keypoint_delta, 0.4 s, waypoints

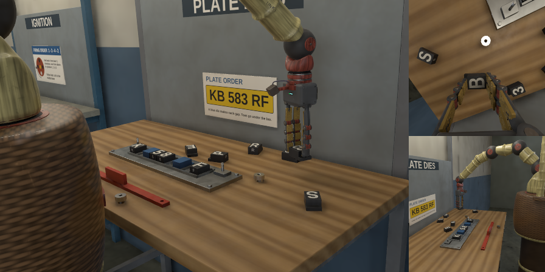R 243 346 1079, 0 100 0, -35 0 94, 47. Base. Camera 440, -2 27 96, 100 6 0

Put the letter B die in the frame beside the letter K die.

R377499567518500524476499474 B500500500
